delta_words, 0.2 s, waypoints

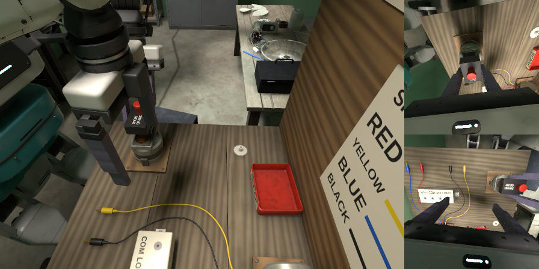R -119 308 260, 1 100 0, 18 0 98, 128. L -157 373 403, -2 93 -36, 100 0 -6, 50. Base. Camera 516, -1 73 68, 100 1 0

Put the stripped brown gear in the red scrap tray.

R left 7 down 6 away 22 tipnear 1 ccw 1 tipright 5 close 40 L left 8 up 17 away 25 tipaway 0 close 10 B500500500
